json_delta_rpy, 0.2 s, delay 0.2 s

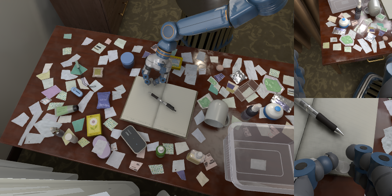R 259 -564 42, 24 -59 -77, -61 -71 35, 10, tips 0 -18 115, 15 13 116, -16 17 117. L 427 61 319, 47 -61 -64, -80 -61 0, 115, tips 0 72 116, 15 -71 117, -15 -71 117. Camera 610 -767 825, -34 17 -92, 53 85 -4

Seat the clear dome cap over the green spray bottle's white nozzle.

{"right": {"position": {"x": 25.5, "y": -11.5, "z": 26.5}, "rotation": {"roll": 0.0, "pitch": 0.0, "yaw": 1.4}, "grip": 0.08}}
